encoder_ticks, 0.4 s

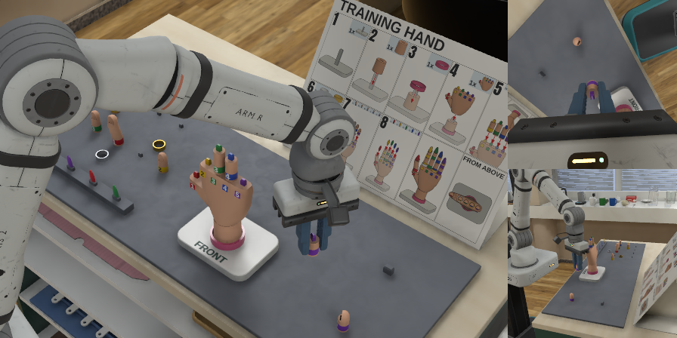R joints 13 18 106 0 55 -85, 538 -112 1023, 0 0 -100, -95 32 0, 18. Torso joints 486. Camera -10 -684 1906, 44 58 -68, 79 -61 0
2197,2258,3252,2047,2679,1086,18,486

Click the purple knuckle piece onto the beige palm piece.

2105,2185,3241,2049,2764,976,0,486
